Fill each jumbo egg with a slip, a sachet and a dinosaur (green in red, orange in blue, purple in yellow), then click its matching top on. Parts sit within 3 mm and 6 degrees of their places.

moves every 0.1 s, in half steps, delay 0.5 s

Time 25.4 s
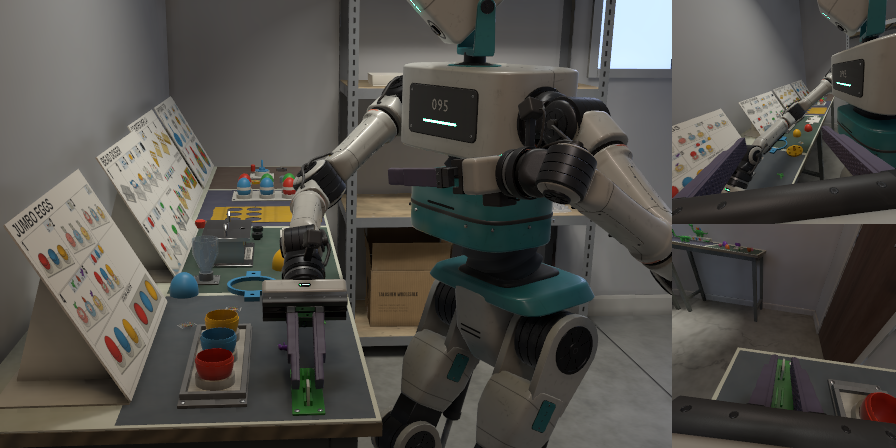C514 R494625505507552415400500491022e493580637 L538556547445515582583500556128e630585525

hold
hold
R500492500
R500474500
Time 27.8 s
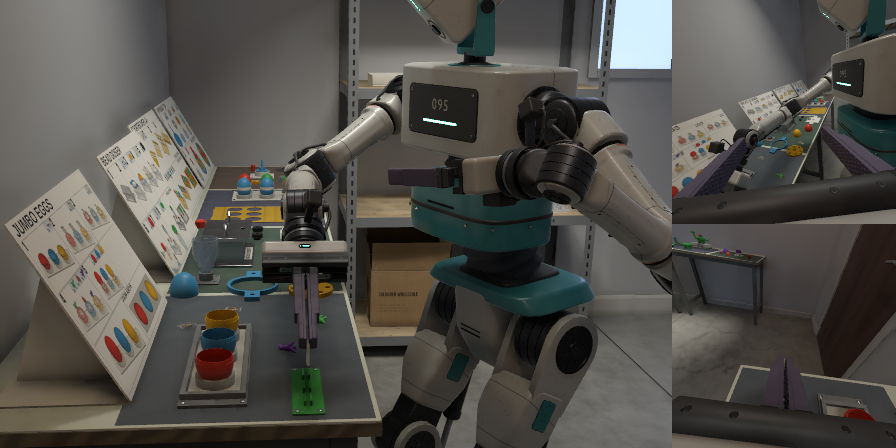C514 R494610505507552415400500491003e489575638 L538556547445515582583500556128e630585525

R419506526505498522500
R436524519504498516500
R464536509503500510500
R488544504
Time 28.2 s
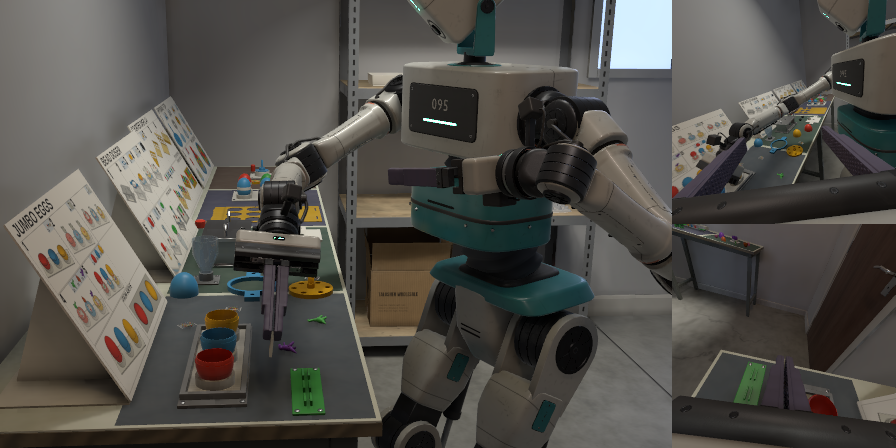C514 R478608510501555416402486490003e483571641 L538556547445515582583500556128e630585525

R500544500
R500536500498500501510
R500520500
R500506500
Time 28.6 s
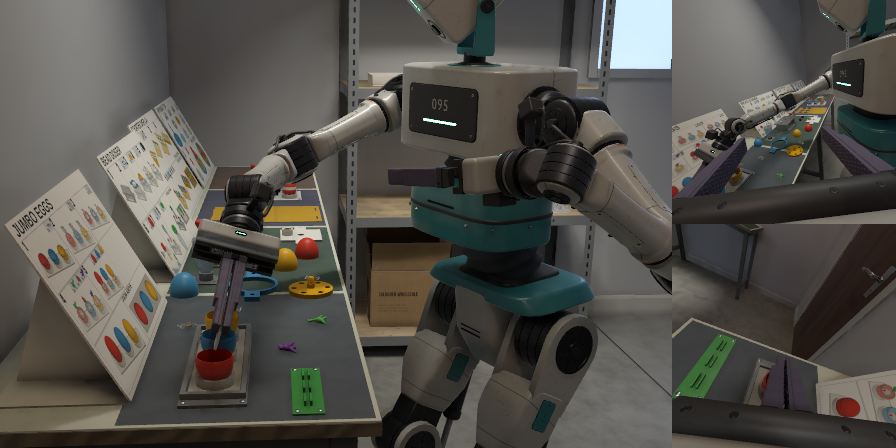C514 R460610516494557418405471487003e480568644 L538556547445515582583500556128e630585525

hold
hold
hold
hold
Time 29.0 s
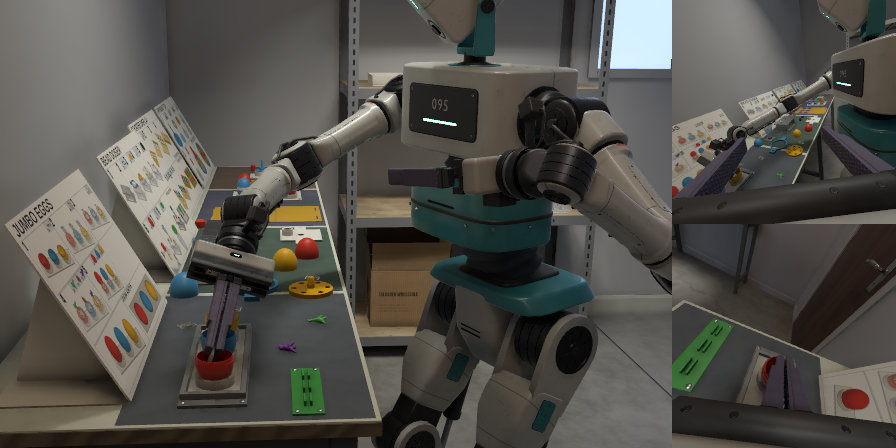C514 R459619516493557418406469487003e482572644 L538556547445515582583500556128e630585525

hold
hold
R500478500
R499456503
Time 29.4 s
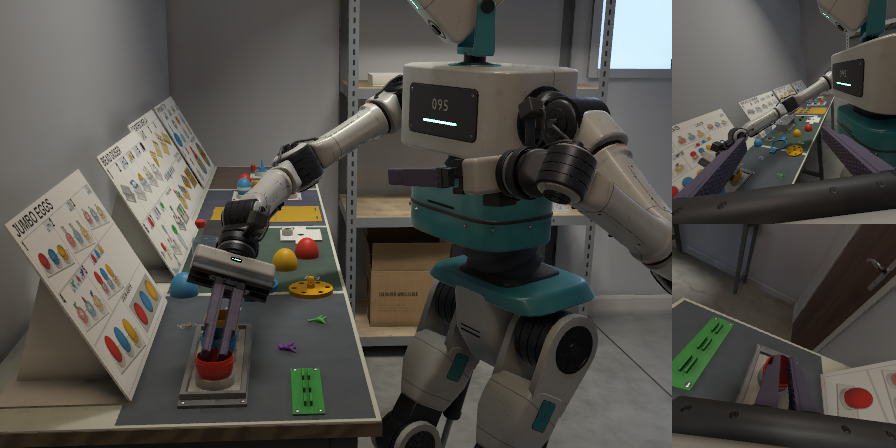C514 R459620516492557418406469487013e482572644 L538556547445515582583500556128e630585525

R495448516501500497500
R491452536500502496538
R483468563499506494500
R479488587499506489500
R477498597498506487500
R477502597499506489500
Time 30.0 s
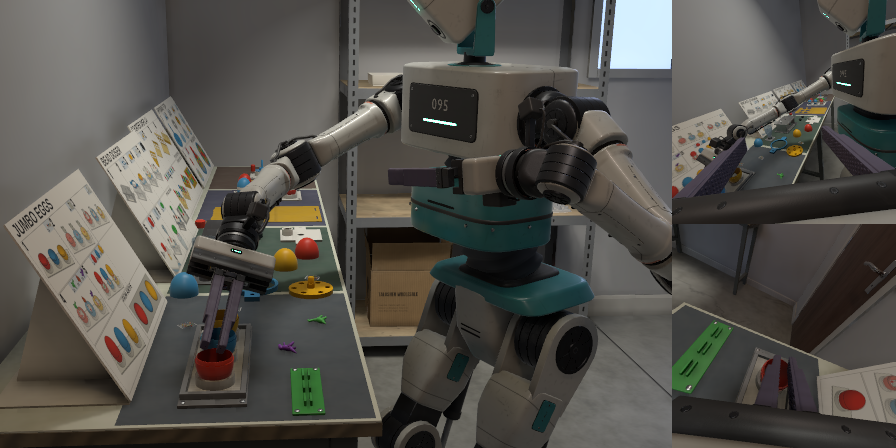C514 R459615516492557418406469487013e480570645 L538556547445515582583500556128e630585525

R476506595499506489500
R476508595498506487500
R477510597498506487500
R476512595499506489500
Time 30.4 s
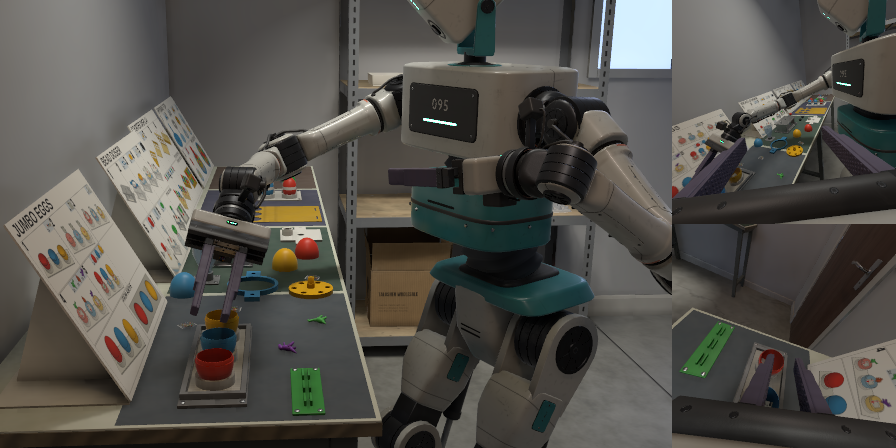C514 R455608530492557418404474491045e472570659 L538556547445515582583500556128e630585525

R476516595499506489500
R476520595499506489500
R478522594499506489500
R477522592499506489500
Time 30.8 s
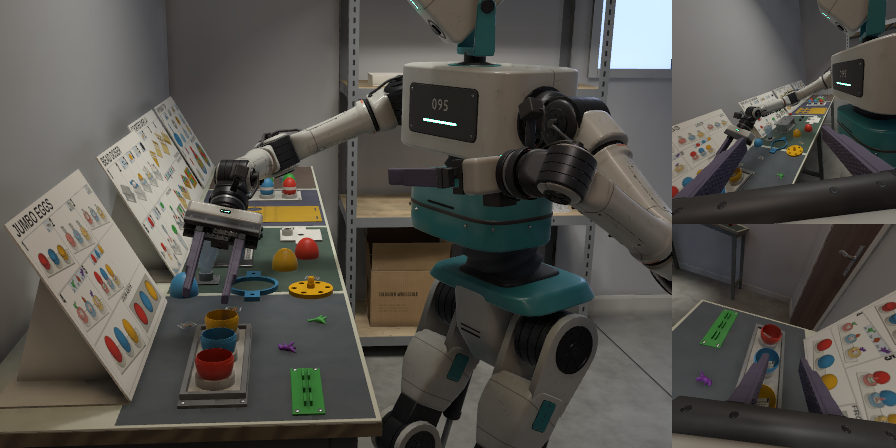C514 R450608551492557418402482496051e468572680 L538556547445515582583500556128e630585525

R476524590499506489500
R478524585499506489500
R483520567500506491500
R487514545
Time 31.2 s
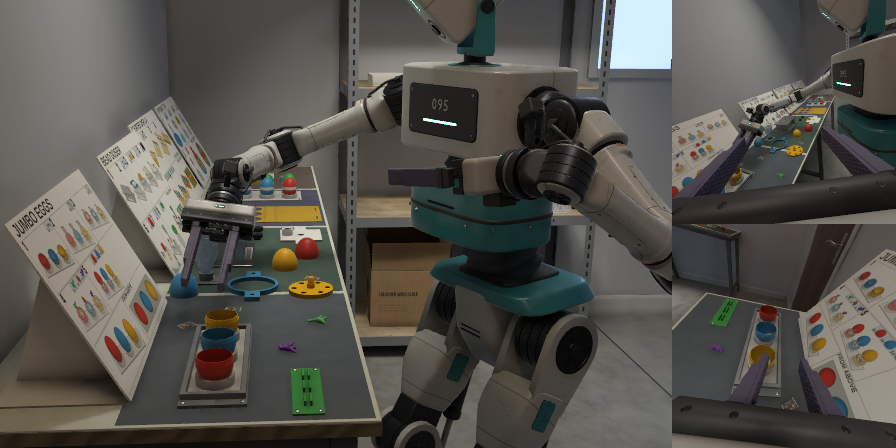C514 R445611572492556418401489502051e469572700 L538556547445515582583500556128e630585525

R496508522
R499504507499500498500
R500500500
hold
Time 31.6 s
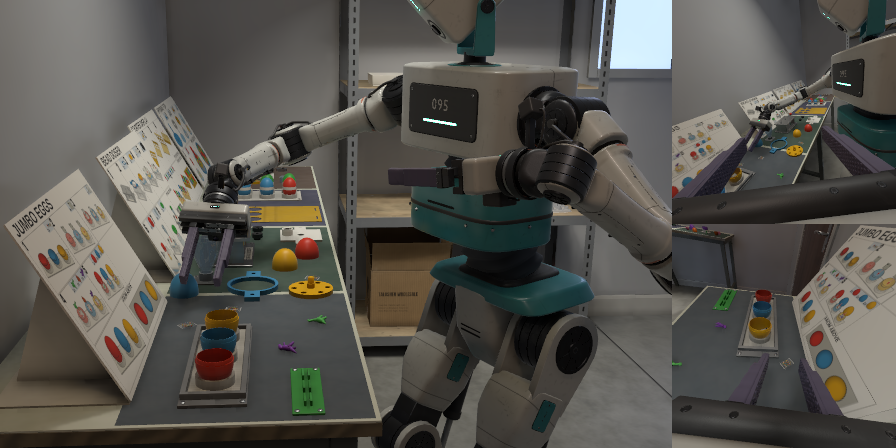C514 R440616592493556418400498507051e474571717 L538556547445515582583500556128e630585525

hold
hold
R498510479
R493522456e484512459
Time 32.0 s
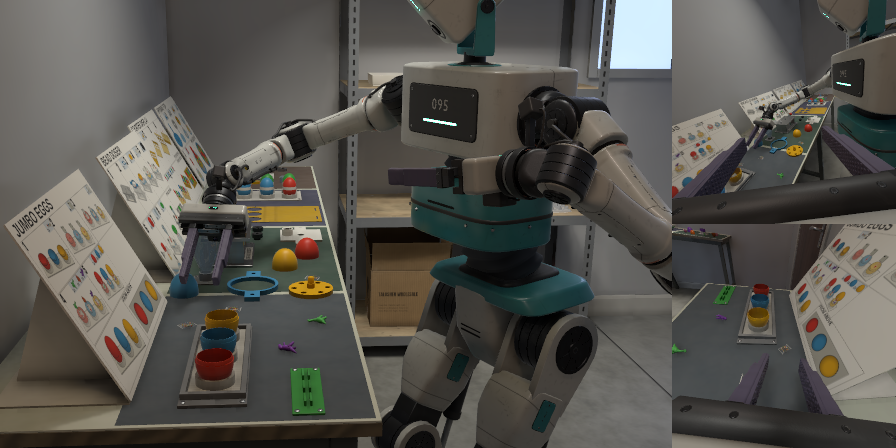C514 R438618599493556418400500508051e476571721 L538556547445515582583500556128e630585525

R492530444e482516446
R492530441e488524441
R496530444
R495528451
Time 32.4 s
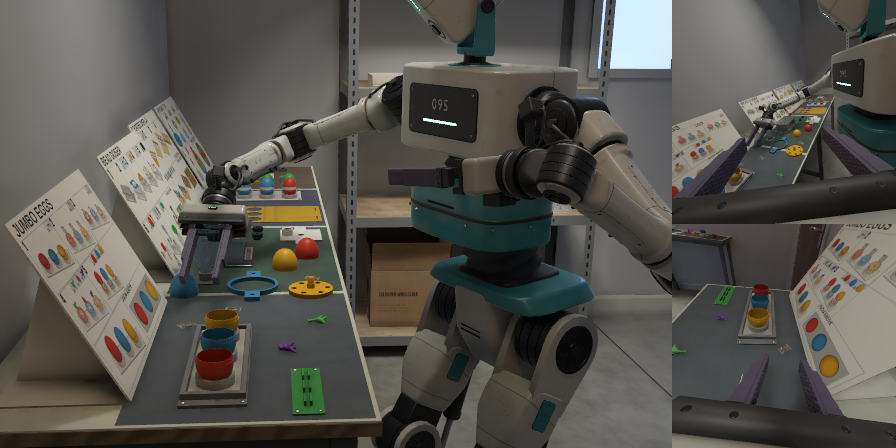C514 R438618598493556417400500508051e476571721 L538556547445515582583500556128e630585525

R495522460
R495518469
R497514481
R499510494
